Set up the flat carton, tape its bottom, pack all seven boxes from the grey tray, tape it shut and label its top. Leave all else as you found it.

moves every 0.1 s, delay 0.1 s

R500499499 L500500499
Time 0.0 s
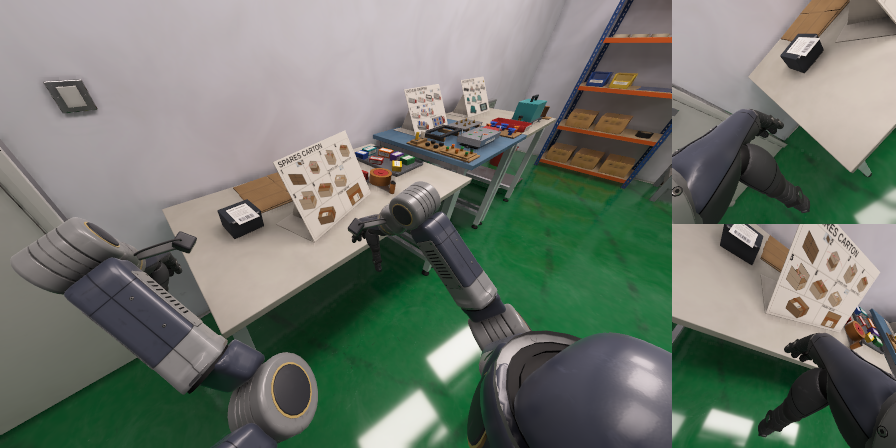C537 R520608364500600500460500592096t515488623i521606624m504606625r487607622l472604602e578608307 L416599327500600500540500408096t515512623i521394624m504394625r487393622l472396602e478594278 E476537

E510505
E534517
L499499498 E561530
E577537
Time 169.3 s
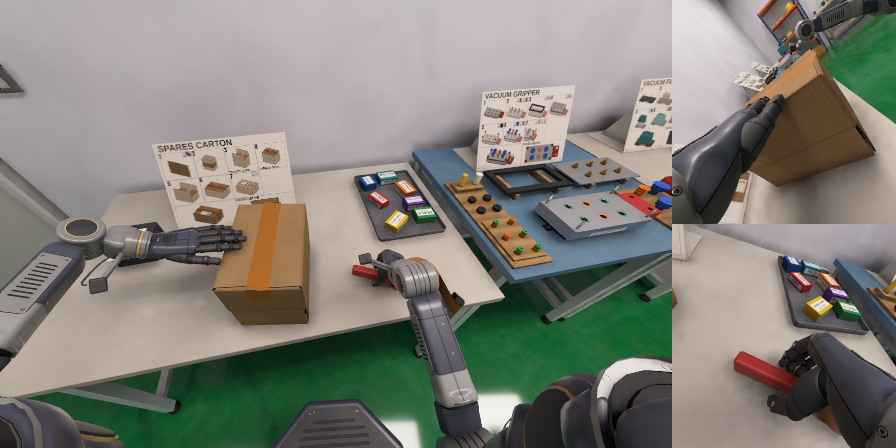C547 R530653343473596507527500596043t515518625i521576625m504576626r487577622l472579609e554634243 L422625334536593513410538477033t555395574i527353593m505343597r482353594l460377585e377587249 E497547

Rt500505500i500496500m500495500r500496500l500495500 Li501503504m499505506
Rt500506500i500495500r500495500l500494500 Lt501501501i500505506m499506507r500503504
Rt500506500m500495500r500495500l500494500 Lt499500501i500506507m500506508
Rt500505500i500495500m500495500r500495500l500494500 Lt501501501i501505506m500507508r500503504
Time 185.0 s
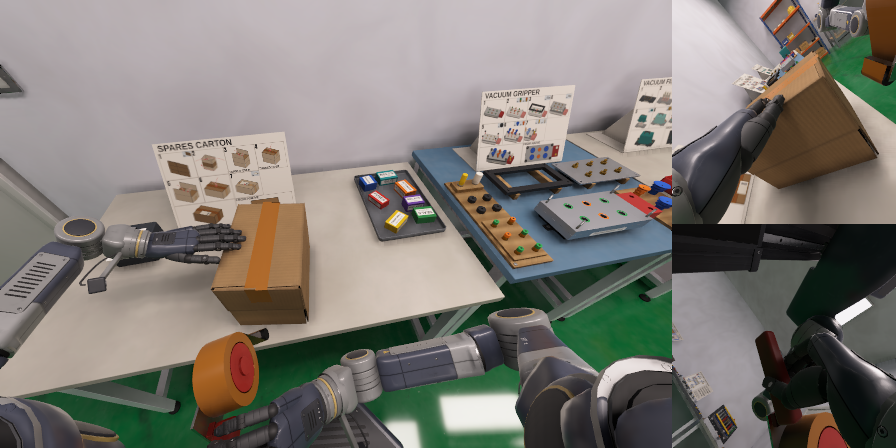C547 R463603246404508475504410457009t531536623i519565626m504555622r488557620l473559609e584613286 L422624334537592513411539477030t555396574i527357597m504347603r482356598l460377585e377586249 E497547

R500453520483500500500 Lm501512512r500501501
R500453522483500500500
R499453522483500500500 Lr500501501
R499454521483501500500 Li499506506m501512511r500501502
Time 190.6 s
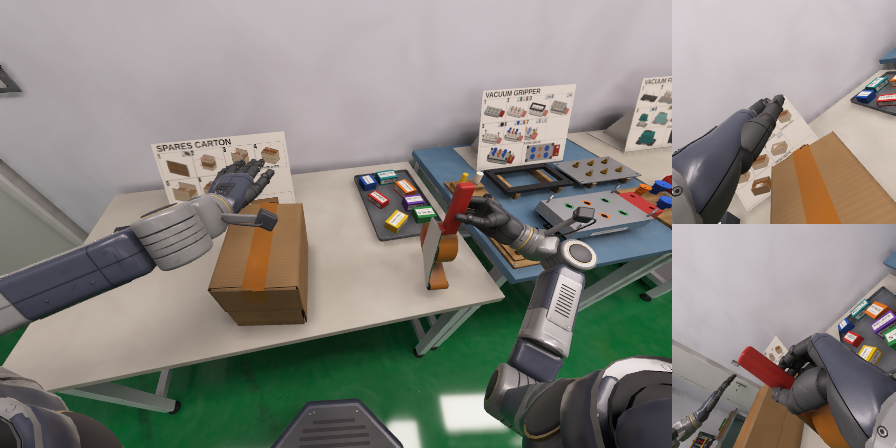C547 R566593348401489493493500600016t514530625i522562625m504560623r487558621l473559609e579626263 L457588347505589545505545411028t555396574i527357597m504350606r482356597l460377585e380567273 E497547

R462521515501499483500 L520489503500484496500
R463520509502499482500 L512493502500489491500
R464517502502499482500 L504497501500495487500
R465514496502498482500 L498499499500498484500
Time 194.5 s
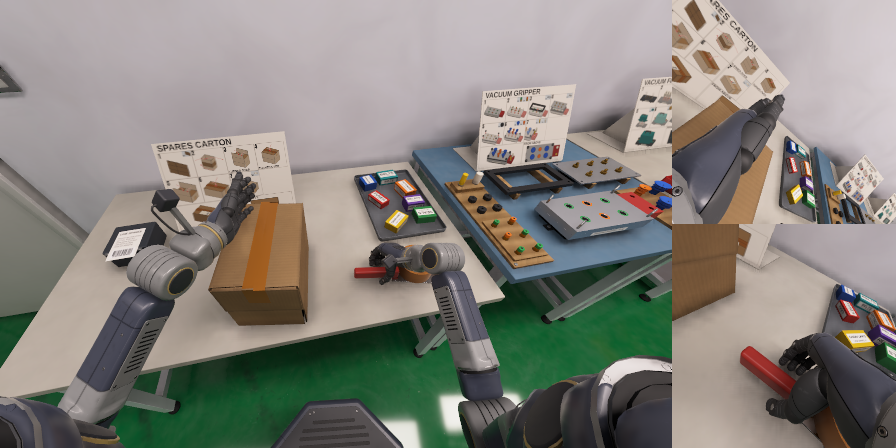C547 R531652345474596492473500596051t515513625i521579626m504579625r488579621l473581610e566632254 L464584349586510550551482416028t555396574i527357597m504350606r482356597l460377585e402619245 E497547

R500487499
R500466499
R501451498
R502446496
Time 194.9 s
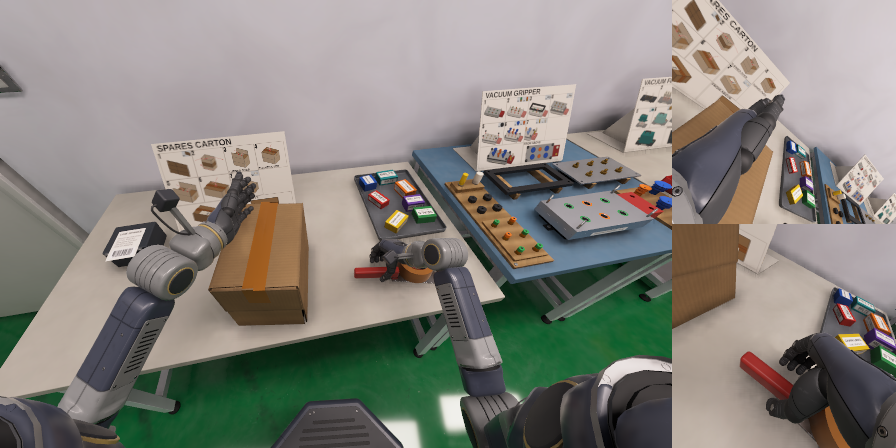C547 R531646345474596492473500596051t515514625i521579626m504580625r488579621l473581609e568631257 L464584349586510550551482416028t555396574i527357597m504350606r482356597l460377585e402619245 E497547

R501448494500500501500e522485529
R501451494500501502500e520484527 Lm500501500
R501461496500503506500e512488519 Lm500497496
R499473500499506512500 Lm500496495
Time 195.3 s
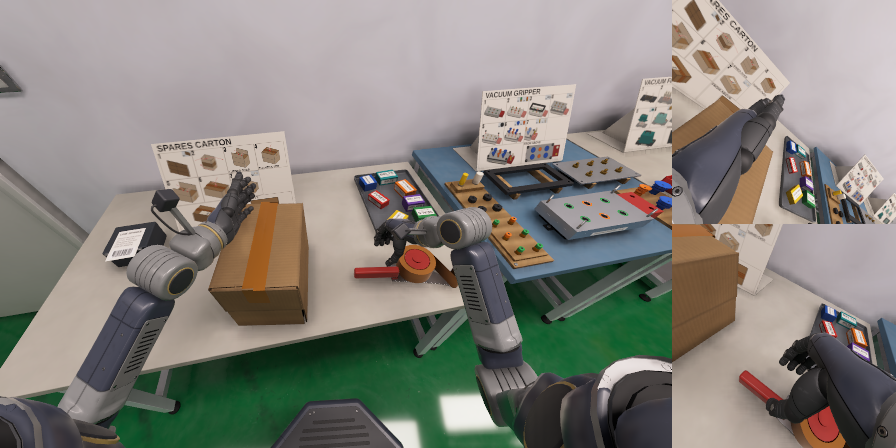C547 R531623344472596493474500597051t515514625i521579626m504580625r488579621l473581609e577625268 L464584349586510550551482416028t555396574i527357597m504351607r482356597l460377585e402619245 E497547

R499482502499509515500
R498485503499510516500
R498485503499510516500
R499485502499509516500
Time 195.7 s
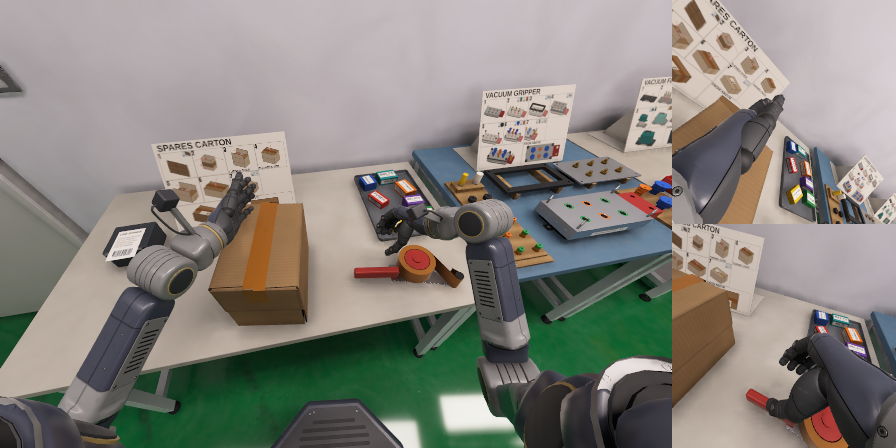C547 R530614345453588496486497599051t515514625i521579626m504580625r488579621l473581609e576625269 L464584349586510550551482416028t555396574i527357597m504350606r482356597l460377585e402619245 E497547

R499485502500509516500
R498485502500510516500
R498486502499510516500
R498486502499510516500 L500500499
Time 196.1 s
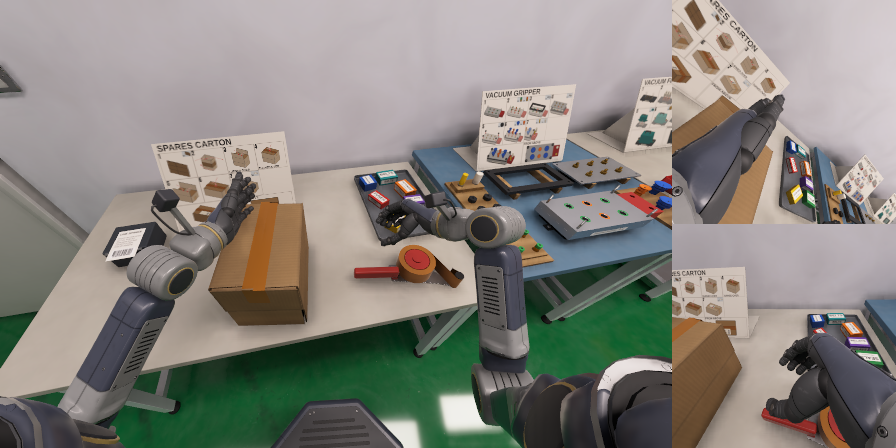C547 R528607346433574504502496600051t515514625i521579626m504580625r488579621l473581609e573627266 L464584349586510550551482416028t555396574i527357597m504350606r482356597l460377585e402619245 E497547

R497485502499509516500
R497485502500509516500
R498486502500510516500 Lm500501500
R498486502499510516500 Lm500497496
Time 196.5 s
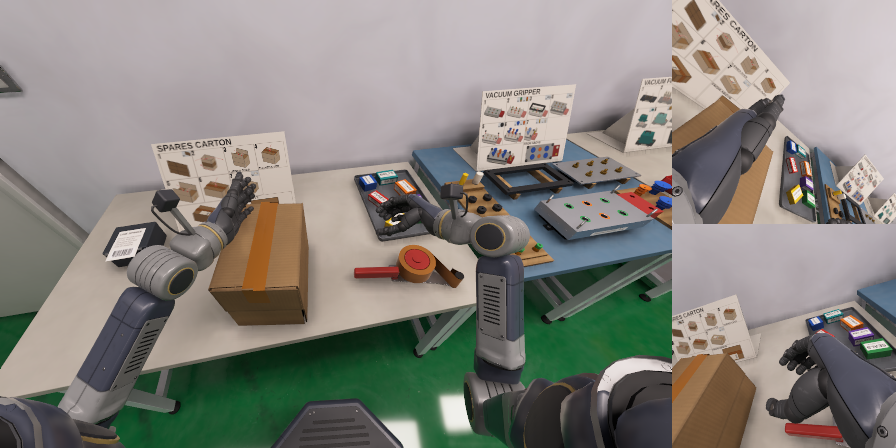C547 R527600348419556514516499599051t515514625i521579626m504580625r488579621l473581609e569630262 L464584349586510550551482416028t555396574i527357597m504350606r482356597l460377585e402619245 E497547

R497486502499510516500 Lm500496495
R497486502499510516500
R497486502499510516500
R496485501500509516500
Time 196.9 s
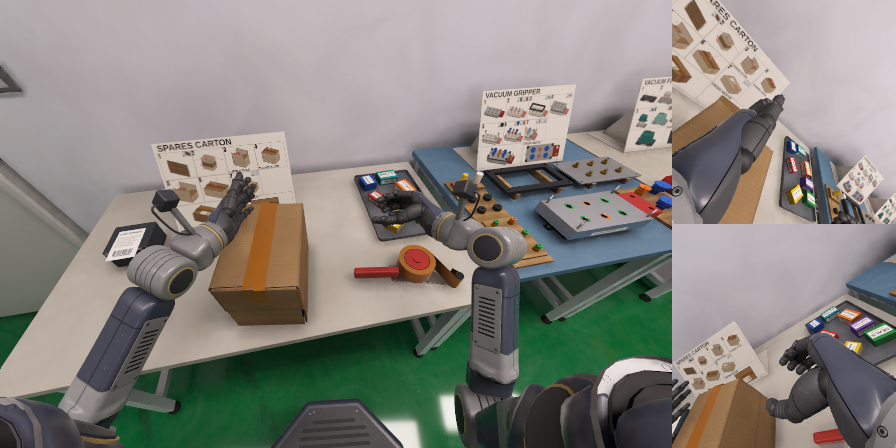C547 R525593350410536526531507595051t515514625i521579626m504580625r488579621l473581609e564632258 L464584349586510550551482416028t555396574i527357597m504350607r482356597l460377585e402619245 E497547

R496486501500509516500
R496486502499510516500
R497489501499508512500
hold
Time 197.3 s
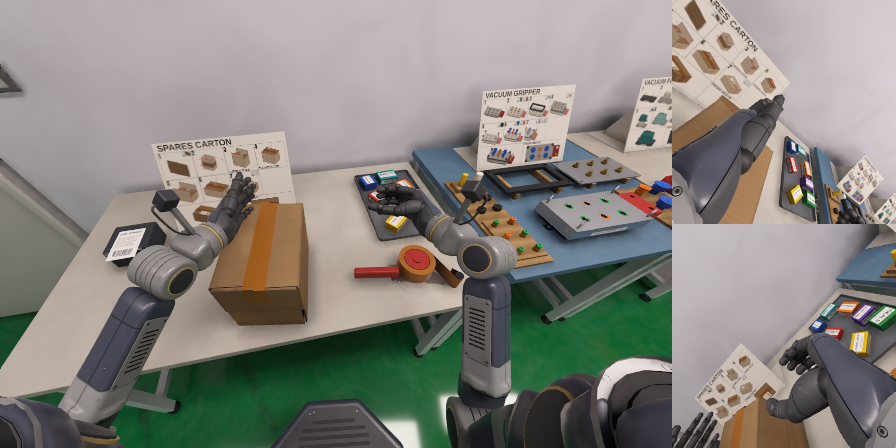C547 R523586352409514539541516590051t515514625i521579626m504580625r488579621l473581609e560633254 L464584349586510550551482416028t555396574i527357597m504350606r482356597l460377585e402619245 E497547

hold
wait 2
Rt500501500i500501500
Rt516506501i501510500m500504501r500501500
Rt542529493i502527496m500520502r499512501l498504499
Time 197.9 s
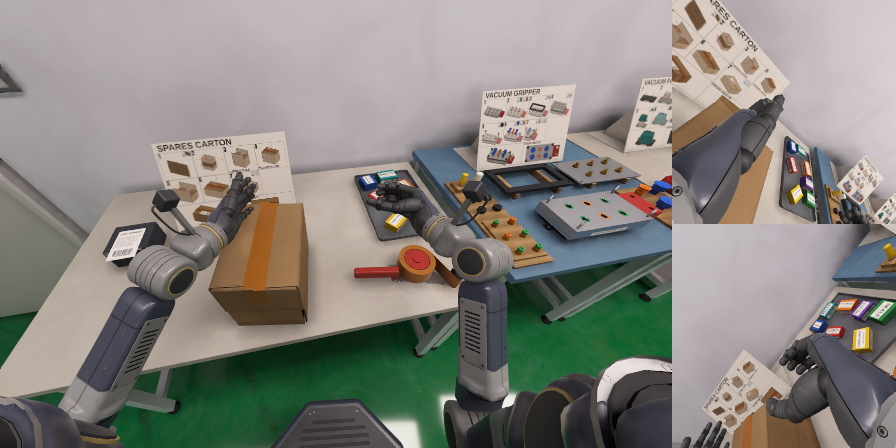C547 R523585352410510542543519588050t515514625i521579626m504580625r488579621l473581609e559633253 L464584349586510550551482416028t555396574i527357597m504350606r482356597l460377585e402619245 E497547

Rt552551477i504547484m500543497r497536497l494516495
Rt536567460i504545479m501560482r496553484l491527489
Rt503563455i504532480m501546481r496545480l490531482
Rt485542471m501524485r498523486l493525481 Lm500501500
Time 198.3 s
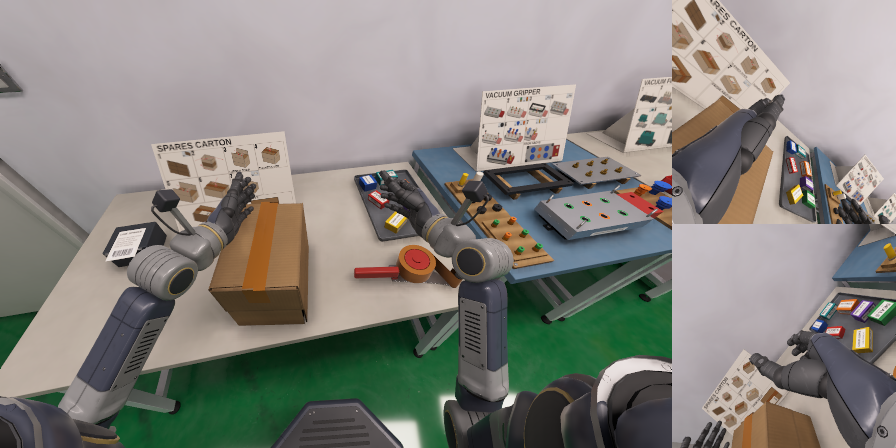C547 R523585352410510542543519588048t572561604i524625613m504623623r485615618l467597605e559633253 L464584349586510550551482416028t555396574i527357597m504350606r482356597l460377585e402619245 E497547

Rt489518486i501509491m500510491r499510491 Lm500497496
R500499499t493506497m500507492r499507493l499506493 Lm500496495
R500498499t495502500i500504496
R500495499e502495499 L500495499e497493500
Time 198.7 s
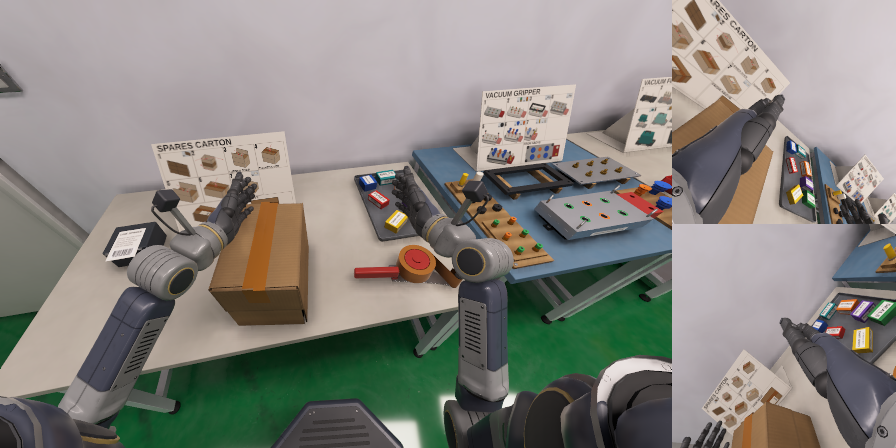C547 R523585352410510542543519588029t560602574i527642598m504651605r483641601l461622586e559633253 L464584349586510550551482416028t555396574i527357597m504351607r482356597l460377585e402619245 E497547

R501490499t497501500r500501499e501489498 L500489499e497487500
R501487499e500487499 L501487499e499487500
R500491499e500492499 L501491498e501492500
R500497499e500498500 Le500498501
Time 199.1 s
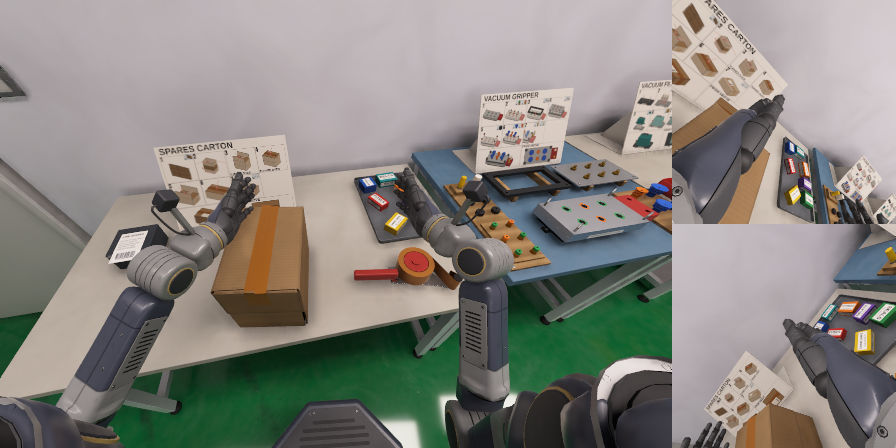C547 R523585352410510542543518588030t555604575i527644597m504653602r482645598l460622585e560633253 L464584349586510550551482416028t555396574i527357597m504350606r482356597l460377585e401619245 E497547

Re500501500
hold
hold
hold
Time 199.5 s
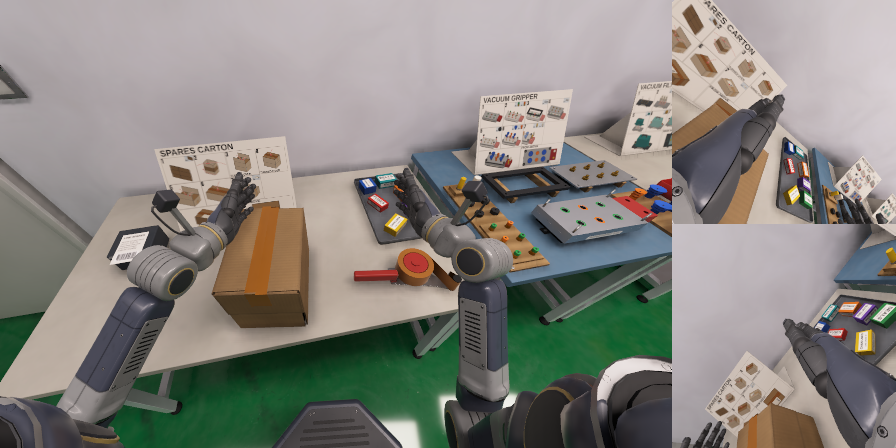C547 R523585352410510542543519588030t555604575i527644597m504653602r482645598l460622585e560633253 L464584349586510550551482416028t555396574i527357597m504350606r482356597l460377585e401619245 E497547

B497503500
B490511500
L499499498 B480521501
R497497495501500500500 B471530502
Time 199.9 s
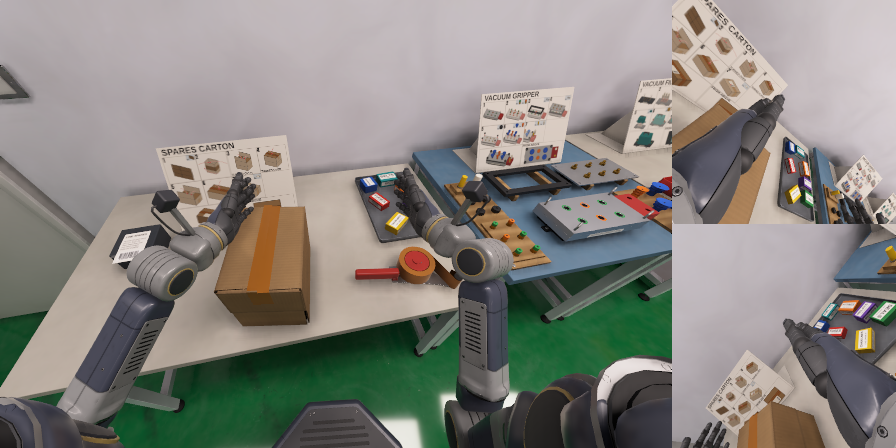C547 R523585351410510542543519588030t555604575i527644597m504653602r482645598l460622585e559633253 L464585349586510550551482416028t555396574i527357597m504350606r482356597l460377585e401619244 E497547

R495497495 B464537502
B460541502
Lm500501500 B458543502
Lm500497496 B460542502
